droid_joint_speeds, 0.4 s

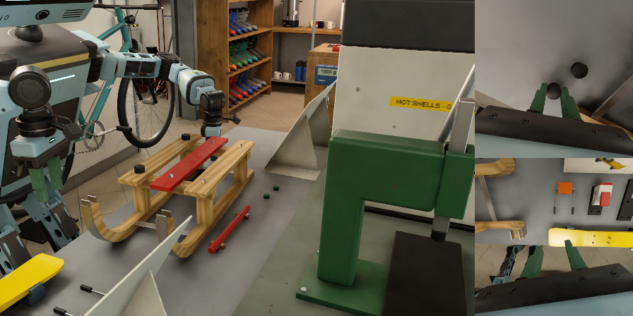R joints 118 64 -83 110 -83 100 33, 451 -336 1052, 0 1 -100, 24 -97 -1, 43. L joints 92 72 -86 103 79 -76 -127, 446 423 847, 1 0 -100, 35 -94 0, 27. Torso joints 442. Base. Camera 1095 -904 1436, -36 85 -38, 92 39 1

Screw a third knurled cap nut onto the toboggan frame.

[-0.01, 0.00, 0.00, 0.00, 0.00, 0.00, 0.00, 0.61, 0.40, 0.06, 0.13, 0.17, 0.25, -0.48, 0.15, 1.00, 0.001, 0.000, 0.000, 0.000]
